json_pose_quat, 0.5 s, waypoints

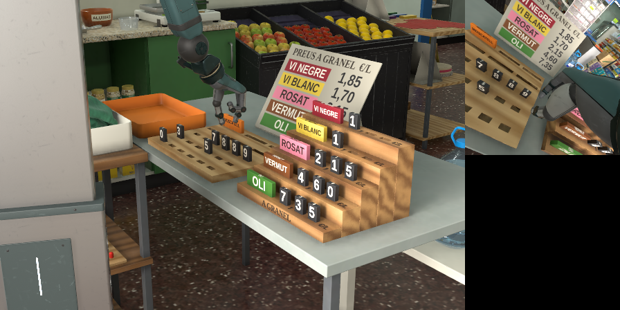R 290 -465 934, 10 3 -99, 28 -96 0, 13, tips 15 27 124, 15 66 126, 6 43 74. Base. Camera -1323 -152 1398, 93 -18 -33, -20 -98 -1
{"arm": {"position": [0.290, -0.465, 0.934], "rotation": [0.009, -0.989, -0.140, -0.051], "gripper": 0.013, "thumb": [0.015, 0.027, 0.124], "index": [0.015, 0.066, 0.126], "middle": [0.006, 0.043, 0.074]}, "base": [0.000, 0.000, 0.000]}

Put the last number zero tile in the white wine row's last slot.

{"arm": {"position": [0.459, -0.373, 0.901], "rotation": [0.042, -0.973, -0.137, -0.182], "gripper": 0.012}}
